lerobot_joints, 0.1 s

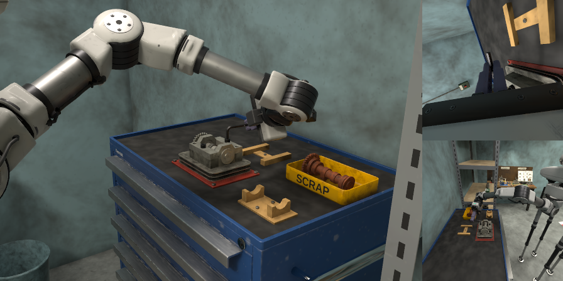R joints -2 120 120 84 107 104 144, 843 -156 1061, 52 72 -45, -24 -39 -89, 5. Torso joints 634. Base. Camera -36 -618 1357, 79 52 -32, 55 -84 -1
{"j1.pos": -2.4, "j2.pos": 119.8, "j3.pos": 119.8, "j4.pos": 83.7, "j5.pos": 107.0, "j6.pos": 104.4, "j7.pos": 143.7, "grip.pos": 5, "t1.pos": 634.1, "forward.pos": 0.0, "left.pos": 0.0, "turn_left.pos": 0.0}

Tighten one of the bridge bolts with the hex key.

{"j1.pos": -6.2, "j2.pos": 120.6, "j3.pos": 115.7, "j4.pos": 91.6, "j5.pos": 110.8, "j6.pos": 101.3, "j7.pos": 144.7, "grip.pos": 0, "t1.pos": 634.3, "forward.pos": -0.1, "left.pos": 0.0, "turn_left.pos": 0.0}
